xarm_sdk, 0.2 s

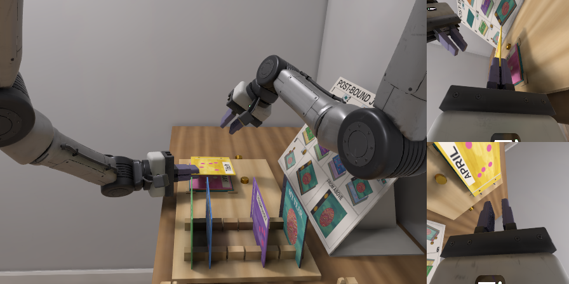R 472 -23 168, 34 55 -76, 0 81 58, 18. L 401 69 71, 25 -97 -6, -15 2 -99, 2. Base. Camera -343 84 452, 92 -8 -38, -7 -100 3
right.set_servo_cartesian([471.8, -23.1, 167.9, 142.6, 16.1, 167.8])
right.set_gripper_position(159)
left.set_servo_cartesian([400.9, 69.4, 71.1, -93.3, -8.3, -165.2])
left.set_gripper_position(14)
base.move(0.0, 0.0, 0.0)

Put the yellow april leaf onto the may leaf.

right.set_servo_cartesian([473.2, -23.0, 168.0, 143.4, 16.3, 168.0])
left.set_servo_cartesian([400.7, 68.9, 69.1, -93.8, -8.2, -165.2])
left.set_gripper_position(0)
